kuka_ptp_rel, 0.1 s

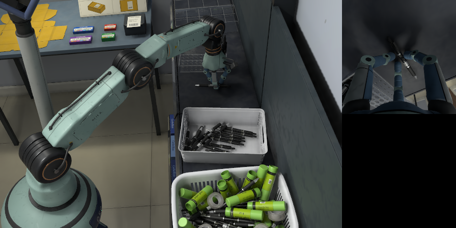R joints -42 57 36 -8 79 -158, 528 449 16, 7 -2 -100, -93 -35 -6, 20, tips 0 -18 145, 19 9 145, -13 4 144. Torso joints 293. Base. Camera 436 -744 1012, -6 72 -69, 100 1 -8

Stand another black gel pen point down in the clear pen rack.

PTP_REL {A1 0.17, A2 0.42, A3 -0.80, A4 0.60, A5 0.54, A6 -0.58}
GRIP(24.5)
SET_thumb({thumb_x 0.0, thumb_y -0.8, thumb_z 1.0})
SET_index({index_x 0.1, index_y 1.1, index_z 0.1})
SET_middle({middle_x 0.4, middle_y 1.4, middle_z 0.2})
